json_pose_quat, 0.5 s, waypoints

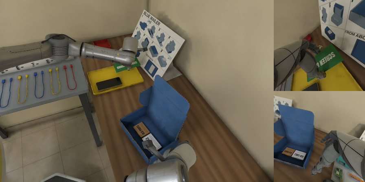R 601 -230 189, -1 42 -91, 100 0 -2, 74, tips 9 -10 133, 16 112 134, 7 47 80, -11 44 71. L 769 403 65, -3 3 -100, -18 -98 -2, 74, tips 11 -6 134, 26 -96 135, 8 -96 135, -11 -46 60. Base. Camera 372 -407 795, 34 59 -74, 86 -50 -1
{"right": {"position": [0.601, -0.230, 0.189], "rotation": [0.157, -0.692, -0.689, -0.147], "gripper": 0.074, "thumb": [0.009, -0.010, 0.133], "index": [0.016, 0.112, 0.134], "middle": [0.007, 0.047, 0.080], "ring": [-0.011, 0.044, 0.071]}, "left": {"position": [0.769, 0.403, 0.065], "rotation": [0.012, -0.996, 0.090, 0.015], "gripper": 0.074, "thumb": [0.011, -0.006, 0.134], "index": [0.026, -0.096, 0.135], "middle": [0.008, -0.096, 0.135], "ring": [-0.011, -0.046, 0.060]}, "base": [0.000, 0.000, 0.000]}

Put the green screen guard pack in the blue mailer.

{"left": {"position": [0.662, 0.278, 0.105], "rotation": [0.016, -0.934, 0.357, 0.014], "gripper": 0.059, "thumb": [0.011, -0.025, 0.133], "index": [0.025, -0.087, 0.135], "middle": [0.007, -0.088, 0.135], "ring": [-0.011, -0.046, 0.061]}}
